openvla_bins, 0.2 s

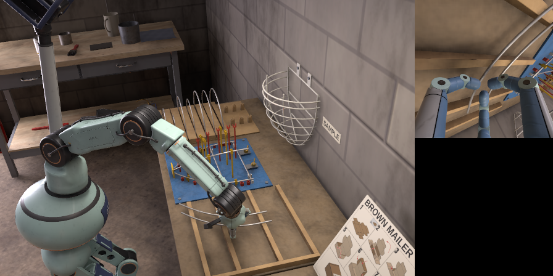R 93 299 1456, 11 46 88, 5 -89 46, 16, tips 0 -16 133, 14 8 132, -14 8 133. Base. Camera 1871, -7 -85 -53

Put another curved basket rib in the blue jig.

130 133 137 129 129 127 29 128 128 128 128 128 128 128 128 128 128 128 128
